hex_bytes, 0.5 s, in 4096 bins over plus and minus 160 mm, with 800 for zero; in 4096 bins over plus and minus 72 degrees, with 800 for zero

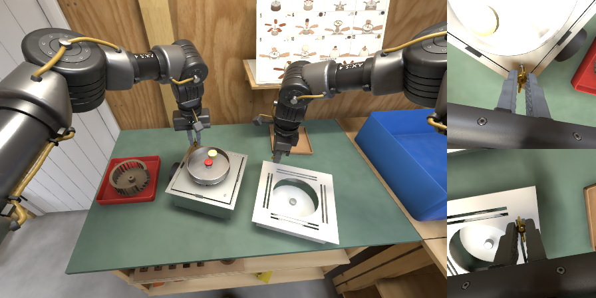R 181 525 450, 0 100 0, 21 0 98, 13. L -98 493 497, 0 100 0, -99 0 -13, 13. Base. Head 0 47. Camera 649, 0 73 68, 100 0 0

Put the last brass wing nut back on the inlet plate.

BD74256997FC8012AAFFF800800800800800800FFF800800800800800
